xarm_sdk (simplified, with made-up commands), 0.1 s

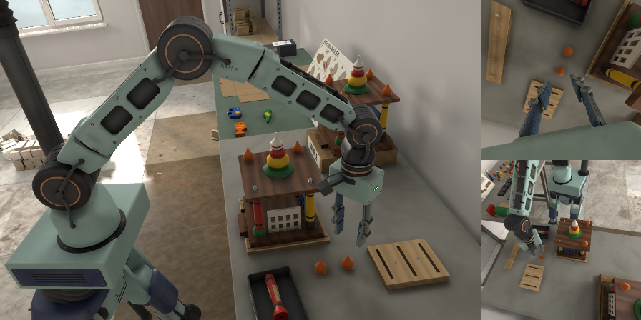R 609 69 126, -1 0 -100, -74 67 1, 48. Base. Camera 471 -565 765, -13 82 -55, 99 9 -10
arm.set_servo_cartesian([608.6, 69.0, 126.0, 179.6, -0.2, -132.2])
arm.set_gripper_position(296)
base.move(0.0, 0.0, 0.0)

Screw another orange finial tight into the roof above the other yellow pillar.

arm.set_servo_cartesian([609.1, 68.9, 81.6, 180.1, 0.0, -114.7])
